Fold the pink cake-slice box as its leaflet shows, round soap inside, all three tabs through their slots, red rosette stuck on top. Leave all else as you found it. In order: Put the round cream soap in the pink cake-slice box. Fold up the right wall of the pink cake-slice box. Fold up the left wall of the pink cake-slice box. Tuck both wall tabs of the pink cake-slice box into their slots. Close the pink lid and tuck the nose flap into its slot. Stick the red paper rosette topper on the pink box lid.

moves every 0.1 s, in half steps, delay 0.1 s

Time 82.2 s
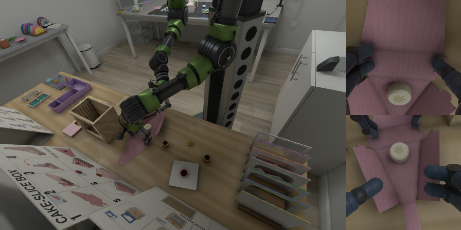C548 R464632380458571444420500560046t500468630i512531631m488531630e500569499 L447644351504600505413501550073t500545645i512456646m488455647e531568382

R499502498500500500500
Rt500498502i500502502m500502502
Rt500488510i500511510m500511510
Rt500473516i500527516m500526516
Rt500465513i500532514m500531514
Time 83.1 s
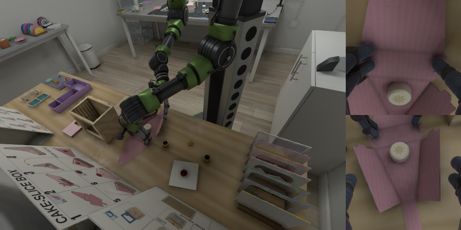C548 R464632380458571443420500560126t500427646i512569648m488569647e500569499 L447644351504600504413501550073t500545645i512456646m488455647e531568382

hold
R497522497m500501500
R497542497
R495560495
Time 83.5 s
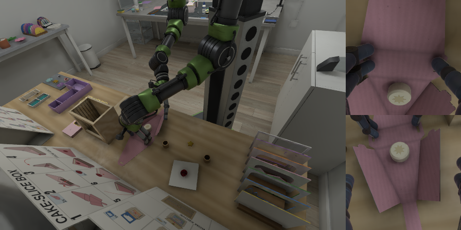C548 R464633379458571443420500560126t500425645i512574647m488574646e500569499 L447644351504600504413501550073t500545645i512456646m488455647e531568382

R495562495
R497546495 Lt500502501
R497526497500502500500
hold
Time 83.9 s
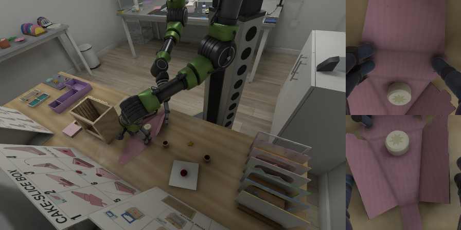C548 R464641379458571443420500560126t500425645i512574647m488574647e499569496 L447644351504600505413501550073t500545645i512456646m488455647e531568382

R499504498t500504500i500496500m500496500
Rt500512500i500488500m500488500
Rt500512500
Rt500511499i500490499m500489499
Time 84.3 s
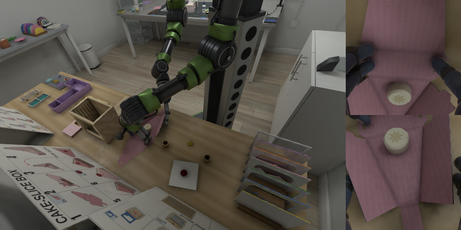C548 R464643379457571444420500560122t500430646i512569647m488569647e498569495 L447644351504600505413501550073t500545646i512455646m488455647e531568382

Rt500511500i500489500m500489500
Rt500512500i500489500m500489500
Rt500512500i500488500m500488500 Lt500502500
Rt500512500i500489500m500489500
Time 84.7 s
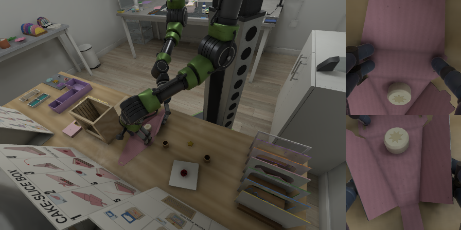C548 R464643379457571444420500560089t500447646i512553647m488553647e498569495 L447644351504600505413501550073t500545646i512455646m488455647e531568382

Rt500505500i500495500m500495500
Ri500499500m500499500
Rt500501500 L504524501
Rt500505500i500496500m500497500 L504514501
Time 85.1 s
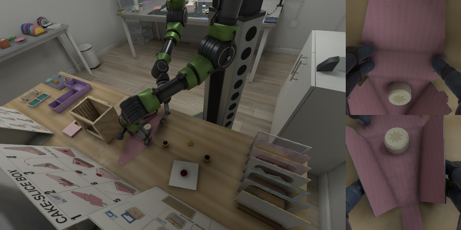C548 R464643379457571444420500560076t500454646i512547647m488546647e498569495 L447644351504600505413501550073t500545645i512456646m488455647e531568382

L506498501504500501500
Rm500496500 L506470501i500504501
R500500502t500505500i500496500m500496500 L502446499502500500500t500497496i500506495m500504495
R506500510i500495500m500496500 L499442473498498500500t500489487i500510483m500512485
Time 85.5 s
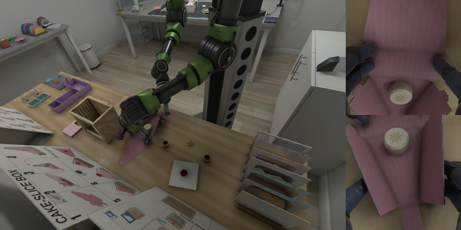C548 R463643378458571444420500560069t500458646i512544647m488543647e499569496 L447643351504600506413501550073t500547646i512459647m488456647e533568383

R512498519t500504500m500496500 L495460445493496496500t500487484m500512485
R516500525t500504500i500495500m500496500 L491480421489494493500t500494496i500496501m500499500
R516500527 L487490412490494491500t500496499i500499501m500501500
R516502527 L485498414490494491500t500500499i500500499m500500499
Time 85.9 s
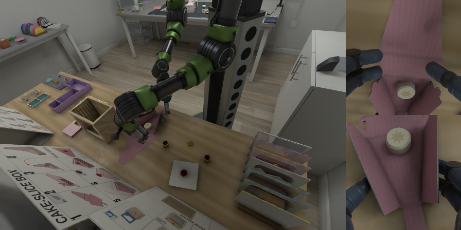C548 R464643381457571444420500560062t500461646i512541647m488539647e499569498 L446636344505600503413503548051t500535633i512467634m488467634e530567381

R516500527i500497500 L482502417491496494500t500497497i500505494m500504495
L480510425493498496500m500502497
L476516430495498497500t500498499m500501499
L474524438t500501500i500499500m500499500
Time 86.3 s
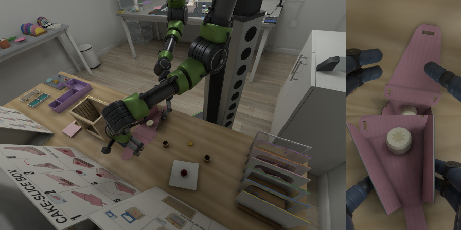C548 R467643385457571444420500560059t500462646i512539647m488538647e500568502 L443637328510600498412509546047t500533632i512469633m488468633e520563371

R501500502 L473526444t500499499i500500499m500501500
Ri500499500 L481520462t500502500i500499500m500499500
L488510481t500499499i500501499m500501499
Lt500499499
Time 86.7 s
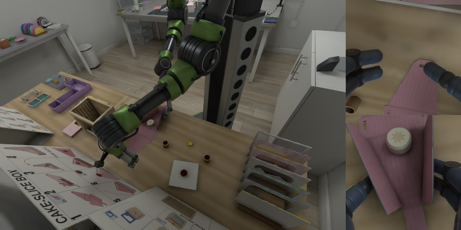C548 R467643385457571444420500560059t500462646i512539647m488538647e501568502 L439641320511599498411511545048t500533632i512468632m488468633e513559365

Lt500498499
Lt500500498i500500499m500500498
Lt500500499m500500499
Lt500497498i500502499m500502498
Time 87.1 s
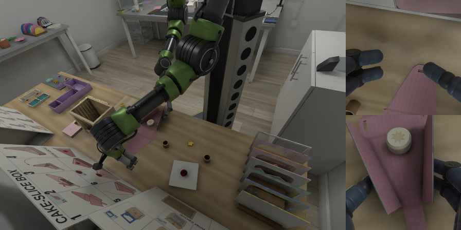C548 R467643385457571444420500560059t500462646i512539647m488538647e501568502 L438641319510599497411511545046t500532630i512469631m488469631e513559365

Lt500501500i500500499m500500499
R503498503 Lt500501500
R505498505 Li500499500m500499500
hold
hold
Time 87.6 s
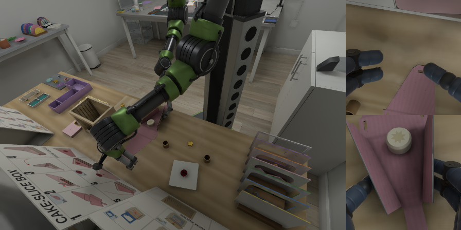C548 R467643385457571444420500560059t500462646i512539647m488537647e501568503 L438641319511599497411511545046t500532629i512469630m488469630e513559365

hold
hold
L504518507498498501500
L505536512
L507542514
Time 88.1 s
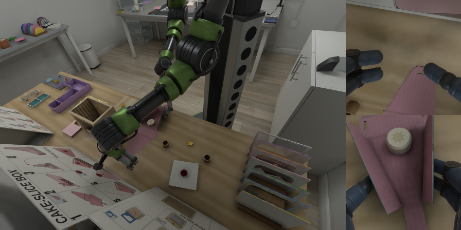C548 R467643385457571444420500560059t500462646i512539647m488537647e501568503 L439642320510599497411511545046t500532629i512469630m488469630e513559365

L503532511
L504518509
L505508512
L509502515
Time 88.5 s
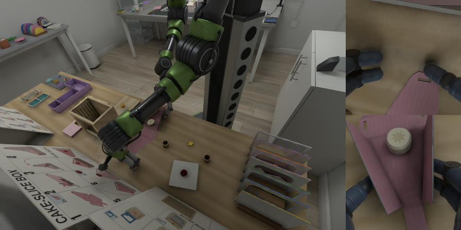C548 R467643385457571444420500560059t500462646i512539647m488537647e501568503 L439648321510599496411511544046t500532629i512469630m488469630e513559365

L512500519
L509496515
L506488510
L503478505
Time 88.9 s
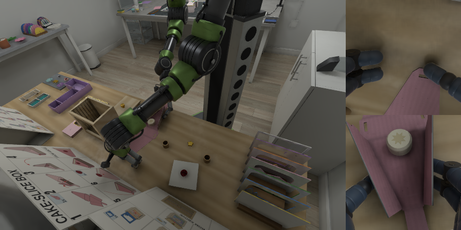C548 R467643386457571444420500560059t500463646i512539647m488537647e501568503 L440648324510599496411510544046t500532629i512469630m488469630e515561367

L503470505
L504458507
L508450510
L509440515
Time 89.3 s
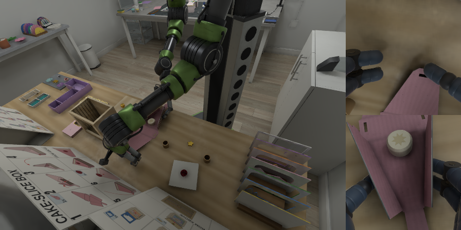C548 R467643386457571444420500560059t500463646i512539647m488537647e501568503 L441643324510599496411510544046t500532629i512469630m488469630e517562369

L512436519
L514436526
L517436531
L521440538
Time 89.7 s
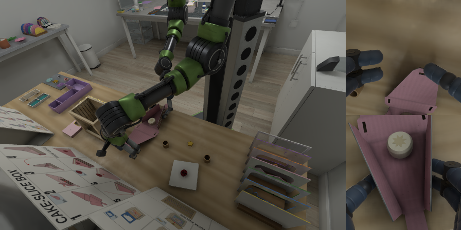C548 R467643386457571444420500560059t500463646i512539647m488538647e501568503 L442633327510599496411510544046t500532629i512469630m488469630e521564372

L520448536
L510470519501500502500
L495498495503500505500
L477542467502500507500
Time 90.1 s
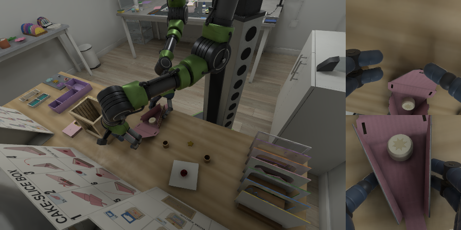C548 R467643386457571444420500560059t500463646i512539647m488538647e501568503 L445625332509600496411510544046t500532629i512469630m488469630e526566376

L463580451
R500500500 L462610455497502503500
L467616467
L482586483498502501500
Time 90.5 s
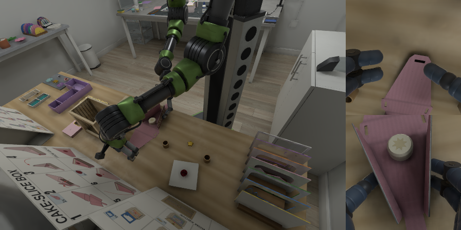C548 R467643385457571444420500560059t500463646i512539647m488538647e501568503 L438641324507600497411507545046t500532629i512469630m488469630e517562369

L491546494
hold
hold
hold
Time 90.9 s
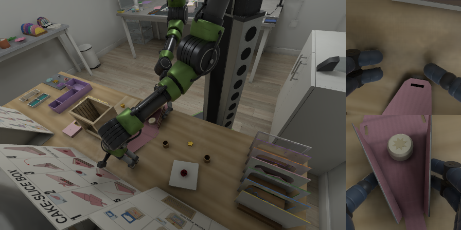C548 R467643385457571444420500560059t500463646i512539647m488538647e501568503 L437647323506600497411507545046t500532629i512469630m488469630e514560366

hold
L510498502499502496500
L516496504500502492500
L517502504
L511508505
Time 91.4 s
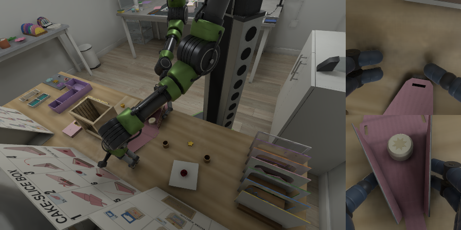C548 R467643385457571444420500560059t500463646i512539647m488538647e501568503 L438647323508600496412509546046t500532629i512469630m488469630e514560367

L508510508
L508506510
L510502517
L514500520
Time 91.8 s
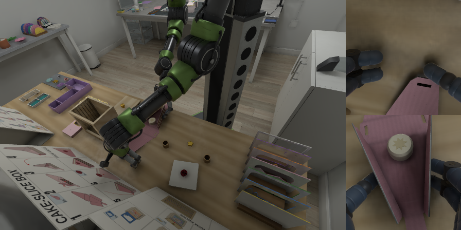C548 R467643385457571444420500560059t500463646i512539647m488538647e501568503 L440648324510599496412510546046t500532629i512469630m488469630e515560367

L510496517
L507488512
L504480507
L503470505
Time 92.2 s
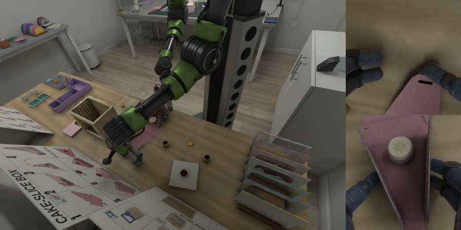C548 R467643386457571444420500560059t500463646i512539647m488538647e501568503 L441647326510599496412510546046t500532629i512469630m488469630e517562369

L504460507
L505450512
L510442517
L511438521
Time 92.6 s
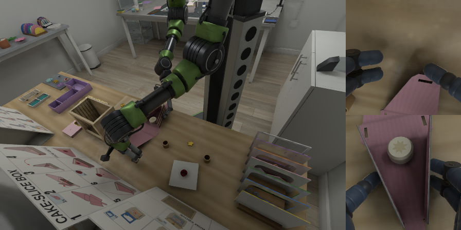C548 R467643385458571444420500560059t500463646i512539647m488538647e501568503 L441642327510599496412510546046t500532629i512469630m488469630e519563371

L516436527
L519438530
L522442534
L520448534
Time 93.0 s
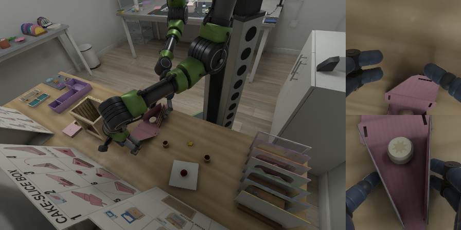C548 R467643386458571444420500560059t500463646i512539647m488538647e501568503 L443632331509599496412510546046t500532629i512469630m488469630e524565375

L508468517501500502500
L494494492503500505500
L473540466502500507500
L461580451499500506500
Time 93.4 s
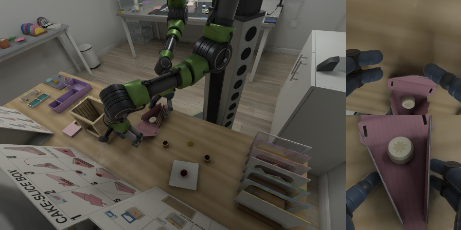C548 R467643386457571444420500560059t500463646i512539647m488538647e501568503 L445626334508600497412509546046t500532629i512469630m488469630e527566377

L460608455497502503500
L467616467498504501500
L482586483
hold
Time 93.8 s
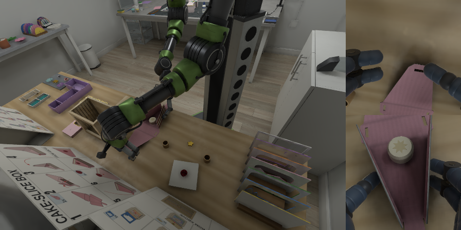C548 R467643385457571444420500560059t500463646i512539647m488538647e501568503 L439641327507600497412507547046t500532629i512469630m488469630e518562370

hold
L501502502
hold
hold
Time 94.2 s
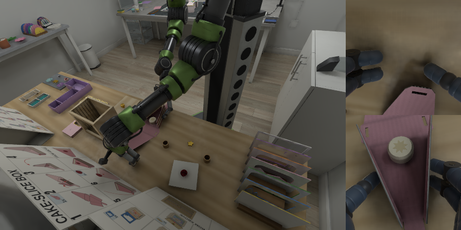C548 R467643385457571444420500560059t500463646i512539647m488538647e501568503 L438647326506600496412507547046t500532629i512469630m488469630e515561368

L503504513500504502500
L508506527500506502500
L512496534500508500500
L516482535500506500500
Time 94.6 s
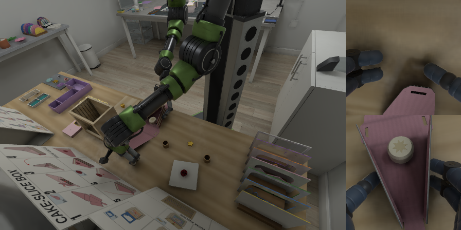C548 R467643385457571444420500560059t500463646i512539647m488538647e501568503 L438647327506600496413507549046t500532629i512469630m488469630e516561369

L520456536500504500500
R500498500 L527438542
R499498498 L528418546502502499500
R497498495 L531408549507502496500
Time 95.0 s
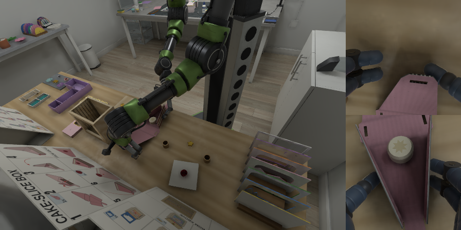C548 R467643385458571444420500560059t500463646i512539647m488538647e501568503 L441642333505600496414507551046t500532629i512469630m488469630e522564374

R496500493 L532406551510506494500
R495500488 L532414553512512493500
R493500486 L532428553514524493500
R491498485 L532442553516534494500
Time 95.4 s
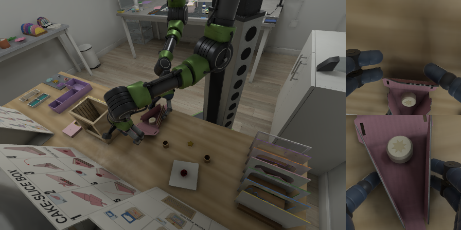C548 R467643384457571444420500560059t500463646i512539647m488538647e500569501 L446628341507600500416506554046t500532629i512469630m488469630e529567379

R491498487 L530460553518540494500
R493498488 L529480551520540495500
L519514538526530494500
L509546523532518496500
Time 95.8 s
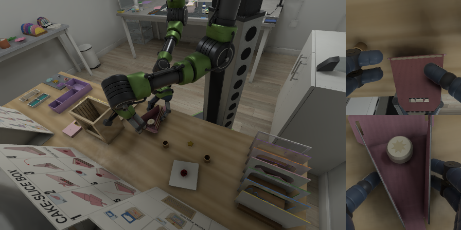C548 R465643382457571444420500560059t500463646i512539647m488538647e500569499 L451620350511599507428503570046t500532629i512469630m488469630e530567380

L496574509531504493500
L489586503525494492500
L483588502513488491500
L483582504500486492500
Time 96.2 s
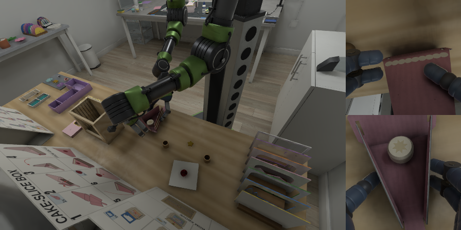C548 R465643381457571444420500560059t500463646i512539647m488538647e499569498 L451630353516596522433494574046t500532629i512469630m488469630e525565376

L483572508489486493500
L489560512485486494500
L496540516484488500500
L504520517486492505500
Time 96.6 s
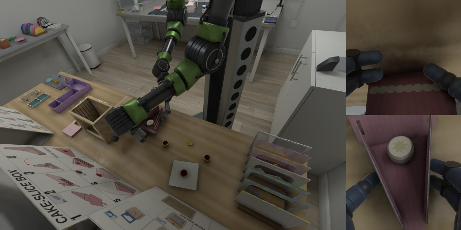C548 R465643381457571444420500560059t500463646i512539647m488538647e499569498 L448643353519596522427499569046t500532629i512469630m488469630e520564374

L510502519489496510500
L512492517493498511500
L509490515
L506494510497500505500
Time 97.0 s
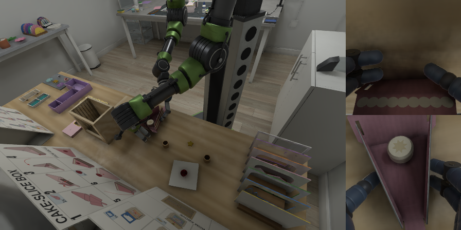C548 R465643381457571444420500560059t500463646i512539647m488538647e499569498 L449645356514598516425500566046t500532629i512469630m488469630e526566379

R500500500
hold
hold
hold
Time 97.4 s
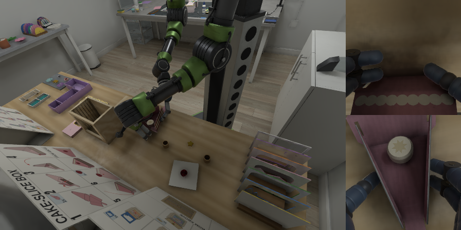C548 R465643381457571444420500560059t500463646i512539647m488538647e499569498 L449644357513598515425500566046t500532629i512469630m488469630e527567380

Rt500500499 L507494506500498502500
Rt500499500i500500501 L510488511498496501500
Rt500499500i500502500m500502500 L515486516
Rt500497501i500503500m500503500 L514486520
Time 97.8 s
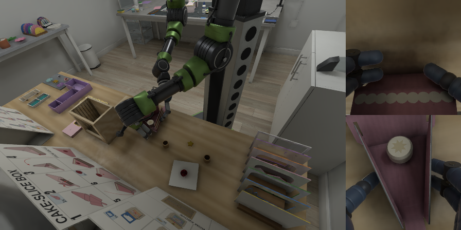C548 R465643381457571444420500560061t500461645i512540647m488538647e499569498 L450643358512598514424500565046t500532629i512469630m488469630e529567381

Rt500496500i500504499m500505500 L514490520
Rt500496500i500504500 L512492519
Ri500503500 L512496519
Rt500499500 L510496517
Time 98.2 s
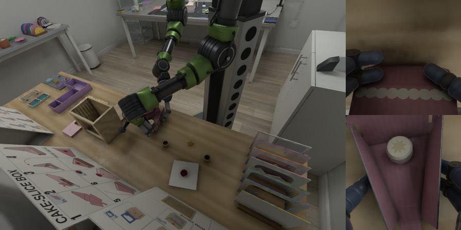C548 R465643381457571444420500560069t500457646i512544647m488542647e499569498 L452642361512598514424500565046t500532629i512469630m488469630e532568383

Rt500499500
Lm500500501
hold
Ri500501500 Lm500500501
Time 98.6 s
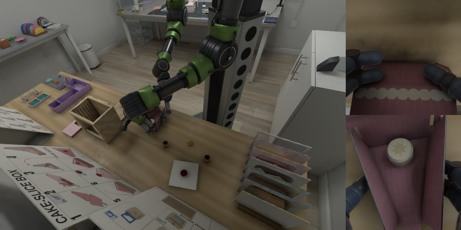C548 R465643381457571444420500560072t500456646i512546647m488543647e499569498 L453642362512598514424500565046t500532629i512469630m488469630e533568384

Rt500504500i500498500m500497500
Rt500505500i500497500m500496500
hold
Ri500496500m500497500
L503500503
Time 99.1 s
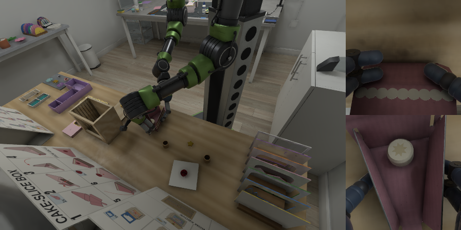C548 R465643381457571444420500560067t500459646i512546647m488540647e499569498 L453642362512598514424500565046t500532629i512469630m488469631e533568384

hold
Rt500501500m500499500 Lm500500499
Ri500498500
hold
Rm500500499
Ri500499500
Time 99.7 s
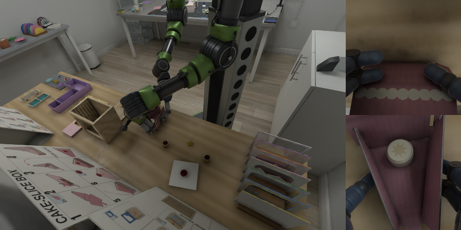C548 R465643381457571444420500560066t500459646i512545647m488539646e499569498 L453642362512598514424500565046t500532629i512469630m488469630e534568384

Rm500501500 L501498504500504500500
Rt500500499 L502498509500508500500
L502498509500510500500
Lt500499500
Rt500501500 L503500505
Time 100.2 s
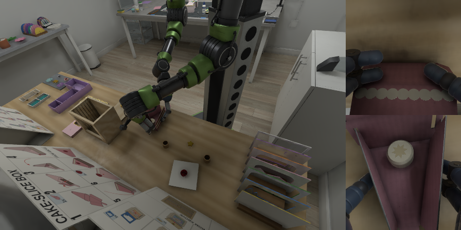C548 R465643381458571444420500560068t500457645i512545647m488540647e499569498 L453641363513598514426500568046t500532629i512469630m488469630e533568384

Lm500500501
hold
Lm500500501
hold
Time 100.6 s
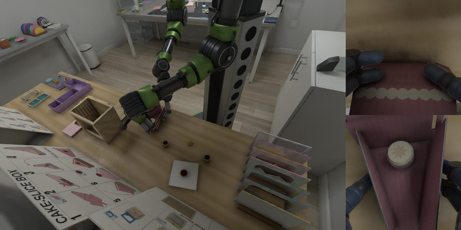C548 R465643381458571444420500560069t500457645i512545647m488540647e499569498 L453642363513598514427500568046t500532629i512469630m488469631e533568384

L503500505498506501500
L502500509498510501500
Lt500501500
L502500507500506500500
Lm500500499
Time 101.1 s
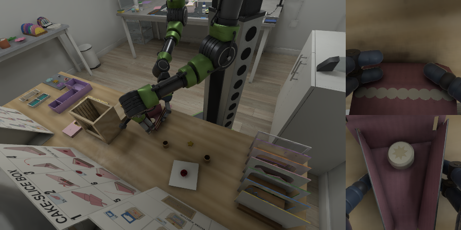C548 R465643381458571444420500560069t500457645i512546647m488540647e499569498 L453642364513598513429500571046t500532629i512469630m488469631e533568384

L503500503
hold
Lt500499500
Rt500505500i500495500m500497500
Rt500508500i500493500m500495500
hold
Rt500508500i500493500
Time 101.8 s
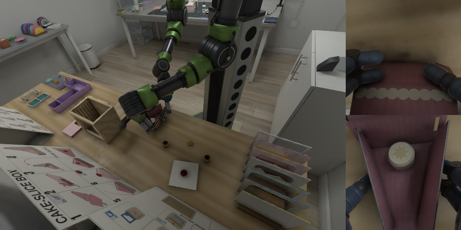C548 R465643381458571444420500560067t500458645i512545647m488539647e499569498 L453642364513598513430500571046t500532629i512469630m488469630e533568384

hold
Lm500499500
Lm500499501
hold
hold
L502500500
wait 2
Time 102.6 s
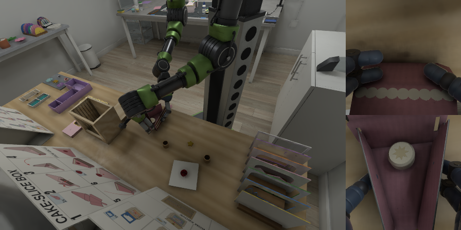C548 R465643381458571444420500560067t500458645i512545647m488538647e499569498 L453642364513598513430500571046t500532629i512469630m488469631e533568384

hold
L502498500
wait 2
Rt500508499i500492499m500495499 L500500498
Lt500500501
L500500498
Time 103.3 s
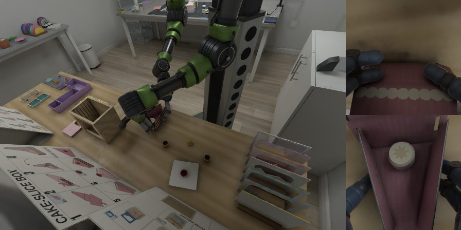C548 R465643381458571444420500560066t500458645i512545647m488538647e499569498 L453642364513598513430500571046t500532629i512469630m488469631e532568384

Rt500509499i500494500m500493499
Ri500495500m500492499
Lm500500499
Lt500499499
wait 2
Rt500507500i500496500m500495500 L504496507498502501500
